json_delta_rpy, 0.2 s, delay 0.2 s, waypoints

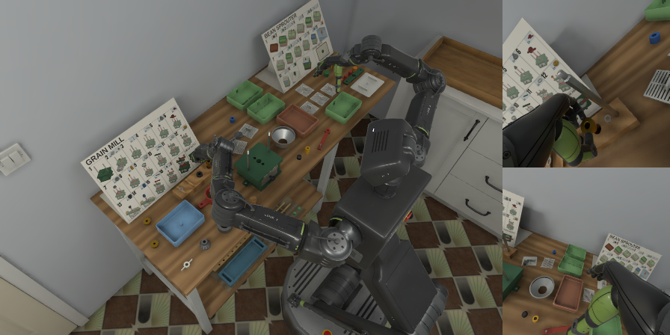R 435 -313 316, 4 25 -97, 98 -18 0, 96, tips 15 -12 123, 21 106 124, 4 106 125, -13 107 122, -28 104 102. L 659 140 59, 3 7 -100, -100 1 -3, 13, tips 17 -26 107, 17 -65 108, 6 -44 69, -10 -40 61, -21 -40 55. Base. Camera -91 690 1287, 40 -43 -81, -75 -67 -1

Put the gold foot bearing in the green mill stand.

{"right": {"position": {"x": 0.2, "y": 0.6, "z": 0.2}, "rotation": {"roll": -0.1, "pitch": -0.3, "yaw": 0.2}}, "left": {"position": {"x": -0.1, "y": -0.2, "z": 73.8}, "rotation": {"roll": 0.3, "pitch": 0.1, "yaw": 0.6}, "grip": 0.00, "thumb": {"thumb_x": 0.1, "thumb_y": -6.8, "thumb_z": -2.8}, "index": {"index_x": 1.3, "index_y": 8.7, "index_z": -3.5}, "middle": {"middle_x": 0.0, "middle_y": 0.0, "middle_z": -2.5}, "ring": {"ring_x": 0.0, "ring_y": -1.0, "ring_z": -3.4}, "little": {"little_x": -0.2, "little_y": -1.2, "little_z": -2.9}}, "base": {"forward": -0.4, "left": 0.6, "turn_left": 0.0}}
